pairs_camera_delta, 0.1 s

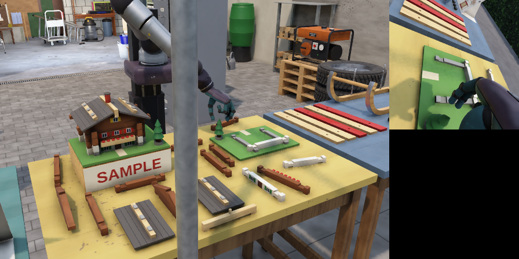R 104 -50 1443, -1 92 38, 100 2 -2, 43, tips 15 18 125, 24 76 125, 7 76 125, -10 39 65, -21 39 59. Base. Camera 616, 0 -92 -38

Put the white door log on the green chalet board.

position x=-5 y=-12 z=-23 rotation rx=-0.2 ry=-1.5 rz=-0.2 grip=+1 thumb thumb_x=+0 thumb_y=+0 thumb_z=+0 index index_x=+0 index_y=+0 index_z=+0 middle middle_x=+0 middle_y=+0 middle_z=+0 ring ring_x=+0 ring_y=+1 ring_z=+1 little little_x=+0 little_y=+0 little_z=+0
